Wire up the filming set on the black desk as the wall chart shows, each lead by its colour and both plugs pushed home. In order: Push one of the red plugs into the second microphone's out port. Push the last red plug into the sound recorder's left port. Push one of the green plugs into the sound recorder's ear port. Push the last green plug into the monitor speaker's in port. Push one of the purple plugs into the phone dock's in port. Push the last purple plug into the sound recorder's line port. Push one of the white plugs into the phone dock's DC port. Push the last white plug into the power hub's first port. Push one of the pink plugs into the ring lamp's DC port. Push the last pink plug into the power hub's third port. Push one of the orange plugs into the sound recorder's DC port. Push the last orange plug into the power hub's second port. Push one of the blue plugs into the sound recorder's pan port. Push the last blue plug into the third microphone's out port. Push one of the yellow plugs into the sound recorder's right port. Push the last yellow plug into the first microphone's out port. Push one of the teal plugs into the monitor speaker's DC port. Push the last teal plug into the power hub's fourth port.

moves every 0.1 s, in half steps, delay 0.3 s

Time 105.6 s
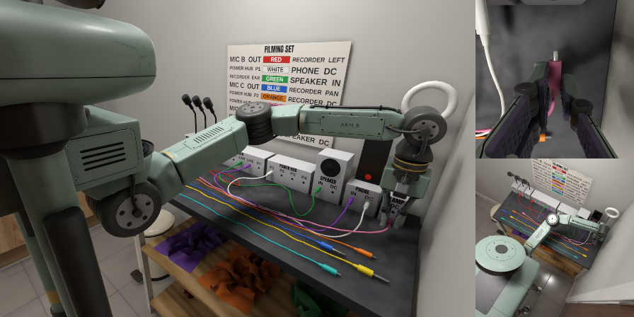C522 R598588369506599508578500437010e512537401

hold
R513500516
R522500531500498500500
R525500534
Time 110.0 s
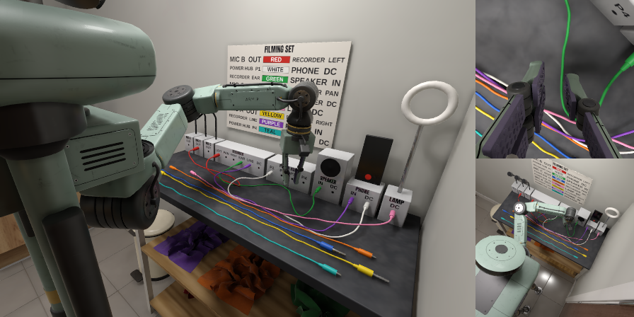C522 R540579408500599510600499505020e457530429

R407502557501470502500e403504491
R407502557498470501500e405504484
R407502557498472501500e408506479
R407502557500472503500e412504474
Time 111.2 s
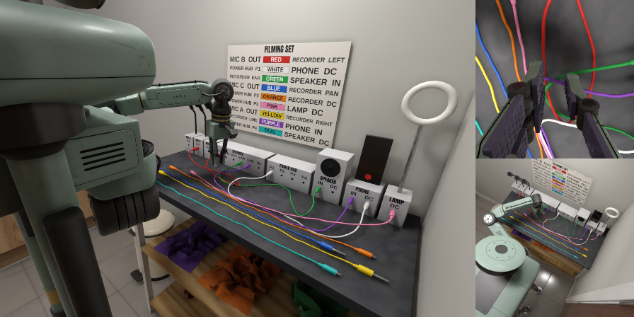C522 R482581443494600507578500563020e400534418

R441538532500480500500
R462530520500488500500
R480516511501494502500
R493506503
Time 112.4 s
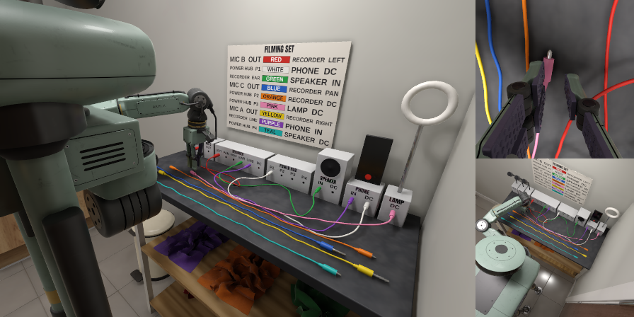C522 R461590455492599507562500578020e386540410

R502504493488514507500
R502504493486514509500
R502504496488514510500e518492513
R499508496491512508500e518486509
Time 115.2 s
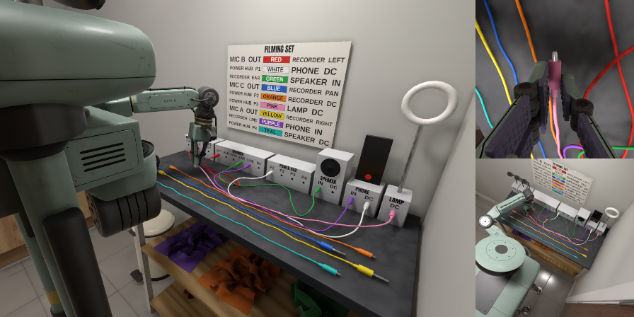C522 R464586452484599495581516557011e394535414

R529456485501536494500
R529456482501538494500
R534460472499538496500
R543464460499536496500e519488508
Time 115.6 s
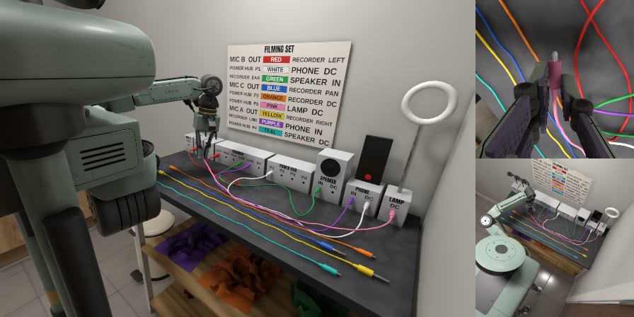C522 R470577449487599500593513533011e396532414

R551470446501536494500e522486508
R557474433501538494500e527488511
R565482427499536496500e535492518
R571488425499536496500e543492522
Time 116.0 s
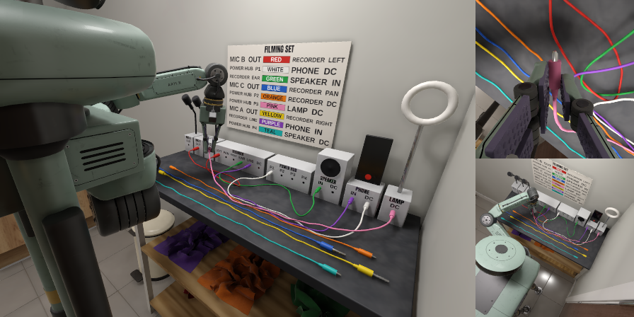C522 R478568442490599503599509507011e399530415

R581500429498536494500e555494527
R589514438498536494500e566500531
R591532460498534494500e575510535
R595546475501532494500
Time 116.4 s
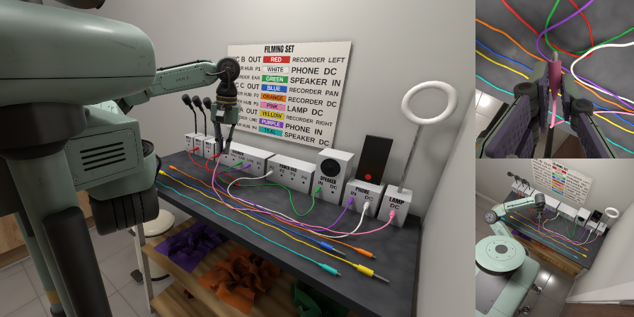C522 R492565427495600506598506480011e406528419

R595556490501528494500
R592560500501524494500
R592562503501524494500
R590560500501522494500e575528519
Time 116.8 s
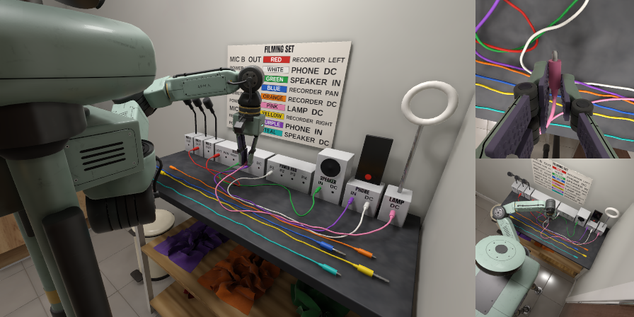C522 R508571419499600505591503459011e421529426

R582548493501518494500e570522513
R571538486500512497500e563516508
R548524489500508497500e544510503
R526514494
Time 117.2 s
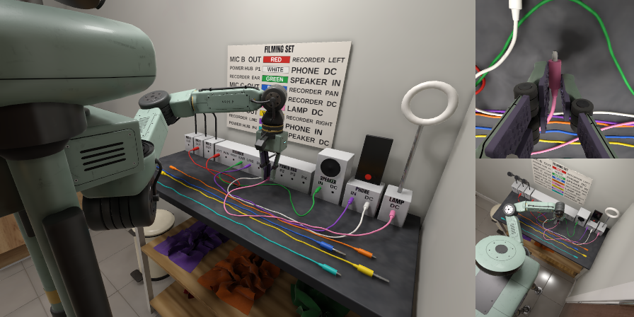C522 R530584418502600505582501443010e438535431

R510504500
hold
hold
hold
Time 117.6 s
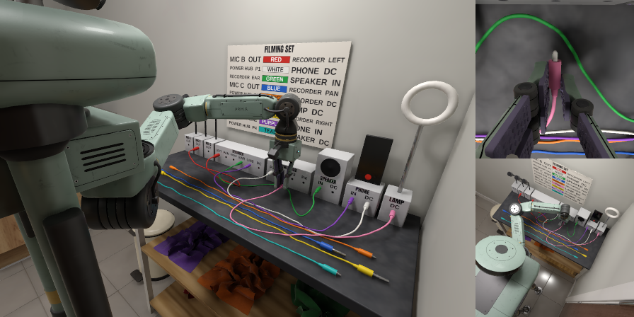C522 R539589416504600505579500438010e448537432

hold
R510500515
R521500529
R526500535
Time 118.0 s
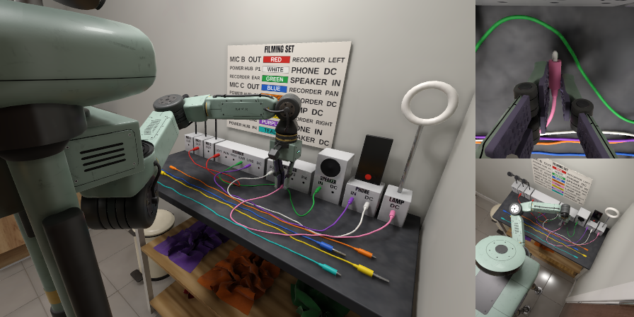C522 R539589416504600505579500438010e448538432

R525500531
R519500523
R513500516
R510500512
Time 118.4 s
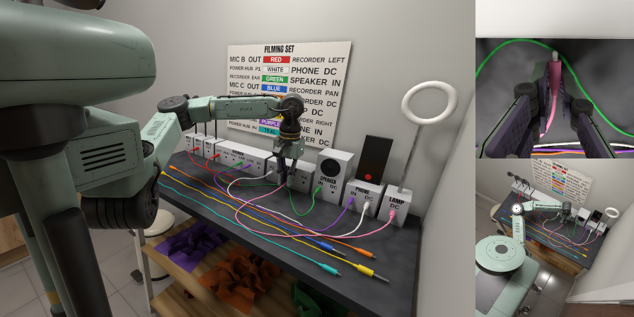C522 R543589422504600504579500438010e451539433

R510500512
R513500516
R514500517
R513500516e503492497
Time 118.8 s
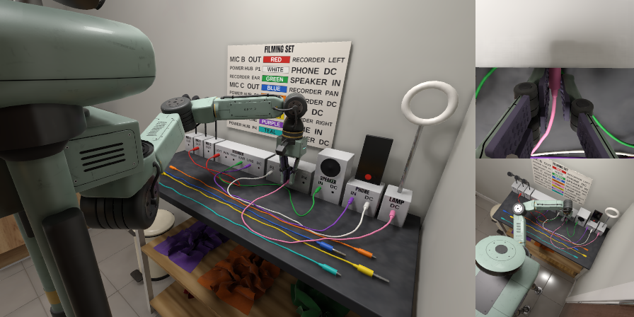C522 R545589425504600504579500438010e454540433

R506500508e499492498
R503500503
R499500498
R497500497
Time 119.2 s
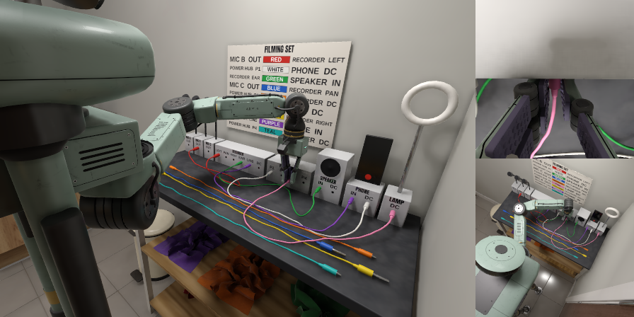C522 R546589426503600504579500438010e455539432

hold
hold
R497500497500500500510
R497500497500500500509
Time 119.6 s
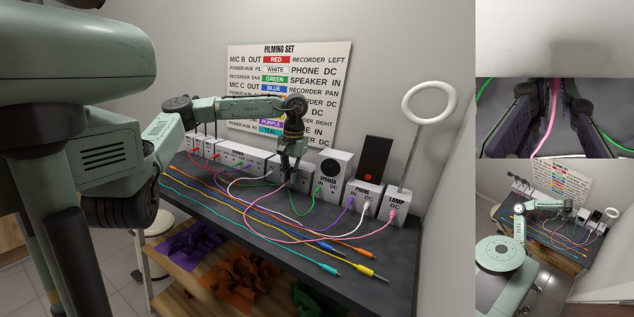C522 R546589426504600505579500438010e454539432

hold
hold
R496490498
R489476493
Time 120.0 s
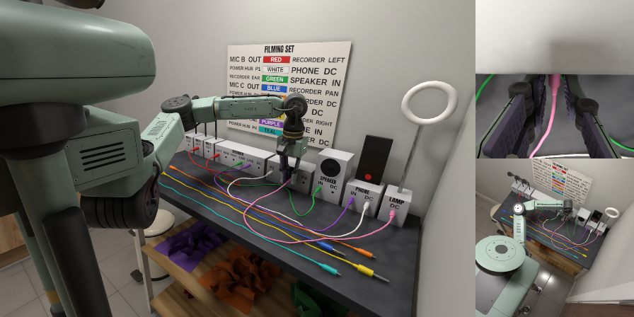C522 R546589426505600505579500438018e454539432

R468464492500492500500
R438460496501480502500
R415464507501470502500e423472490
R407474516500464500500e413476488
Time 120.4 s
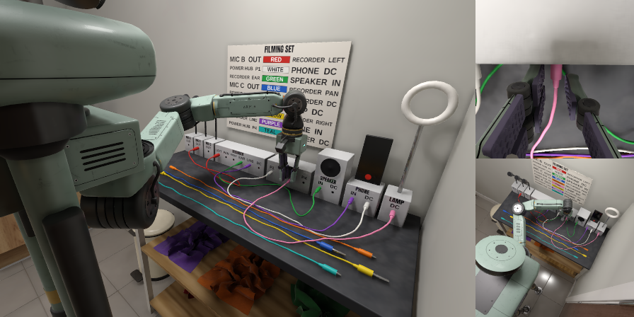C522 R544586425505600505579499439020e453538432

R411486523500462500500e412486486
R411496530498462501500e418492484
R417500534500462503500e422496483
R416502537501462502500e425498481
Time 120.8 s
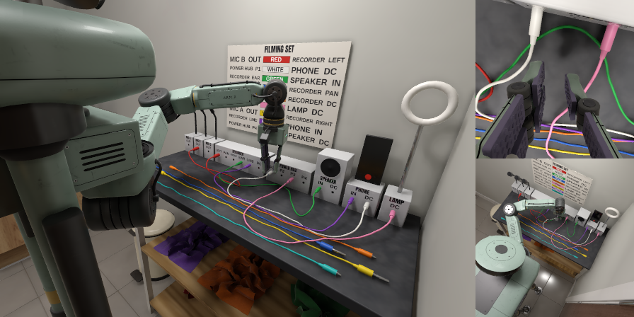C522 R527579427503600507591500458020e438533431

R416502537501462502500e424498476
R416504537500462500500e427502474
R418504535500462500500e433500472
R416504537501462502500e435498468
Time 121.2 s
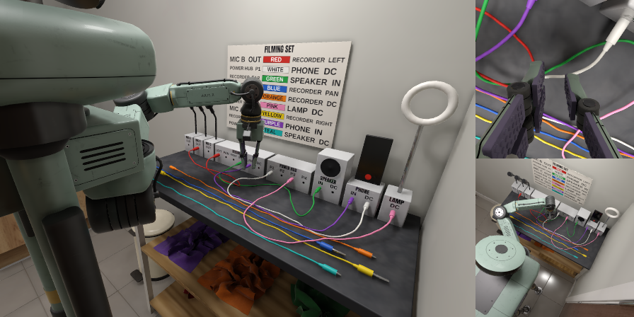C522 R509579434501600508599500484020e421532427

R418502535501464502500e442498467
R418502535500464503500e445500467
R416502537501462502500e445500464
R416504537501462502500e448502465
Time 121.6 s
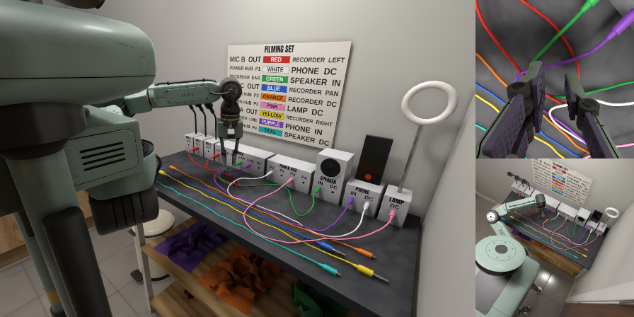C522 R492580441499600509599500511020e406532421

R418502535501462502500e453500464
R418502535500462500500e455502464
R418502535500464500500e458502464
R418504535501464502500e462502466
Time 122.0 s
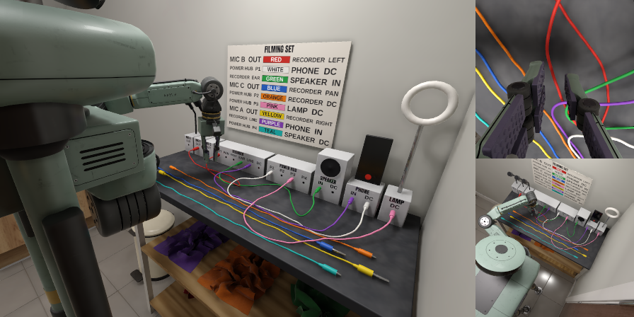C522 R476580448496600508594500535020e394533413

R416510537501462502500e465504466
R412522538501462502500e465510466
R417532534501468502500e466518471
R429538527501476502500e471520477
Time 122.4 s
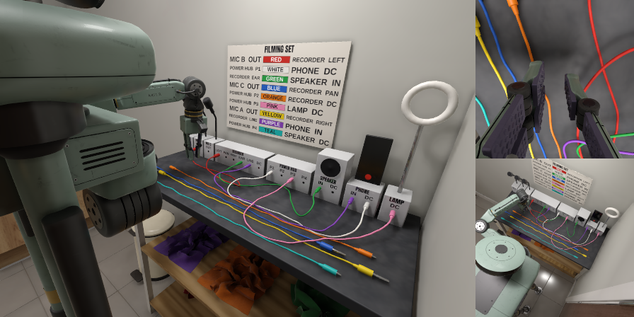C522 R457581456494600507579500561020e385533406

R450534517501484502500e479516484
R469524510501490502500e488508489
R485512504
R494504502
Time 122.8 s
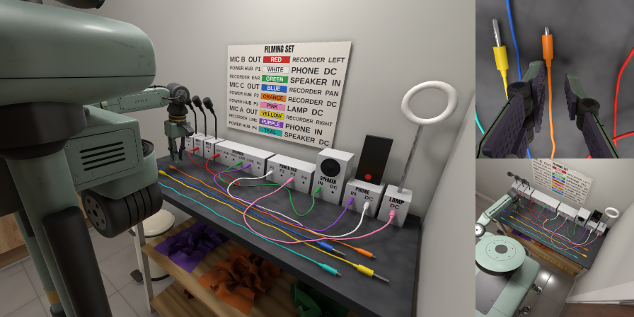C522 R441588462492600506564500577020e379537400

hold
hold
hold
hold
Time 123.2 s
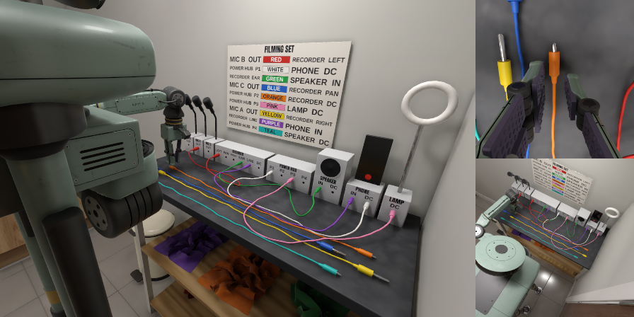C522 R438590463492599506562500579020e377538398

R498512501
R497524500
R496532501
R496530501
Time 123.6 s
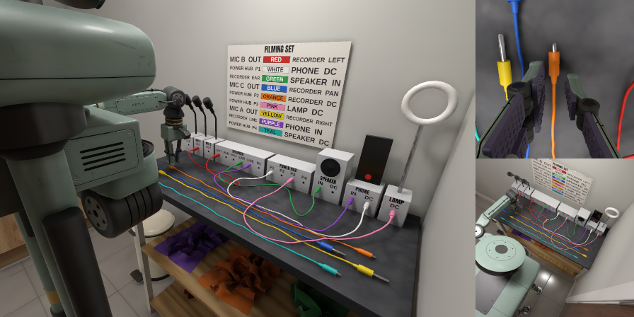C522 R438590463492599506562500579020e377538398

R498524501
R500516500
hold
hold
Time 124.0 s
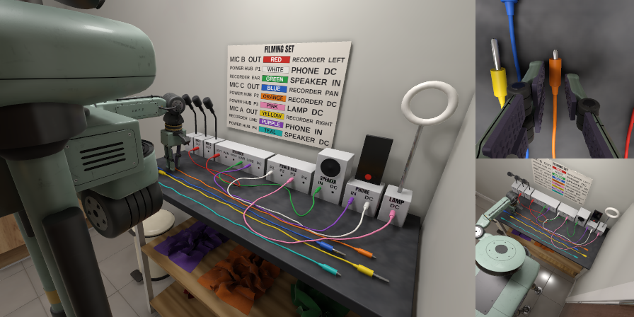C522 R437596464491599506562500579020e376541399

R500504500500500500480
hold
hold
hold
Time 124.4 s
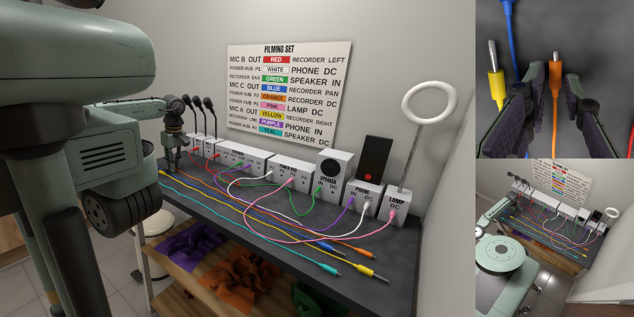C522 R437597464492599506562500579019e376542399

hold
hold
hold
hold
